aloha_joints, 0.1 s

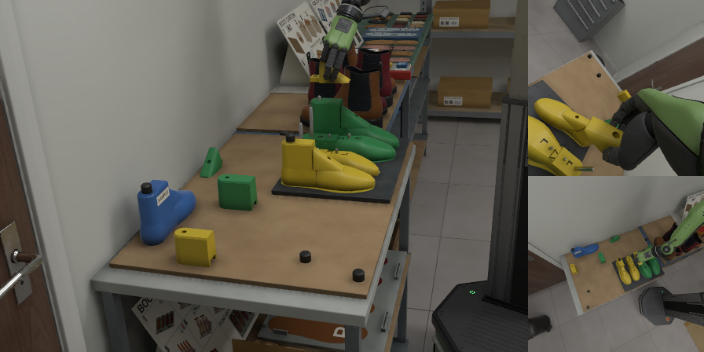R joints -51 119 118 -32 91, 458 -390 290, 11 -33 -94, 94 34 -1, 29, tips 17 25 124, 24 69 125, 7 69 125, -10 43 56. Torso joints 943. Base. Camera 1830 496 746, -70 -58 -41, -61 79 -7
[-0.891, 2.081, 2.059, -0.561, 1.590, 0.30, 0.017, 0.025, 0.124, 0.024, 0.069, 0.125, 0.007, 0.069, 0.125, -0.010, 0.043, 0.056, 0.943, 0.000, 0.000, 0.000]

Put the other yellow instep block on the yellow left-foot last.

[-0.892, 2.081, 2.058, -0.560, 1.591, 0.15, 0.022, 0.070, 0.102, 0.020, 0.046, 0.117, 0.005, 0.047, 0.116, -0.010, 0.043, 0.056, 0.940, 0.000, 0.000, 0.000]
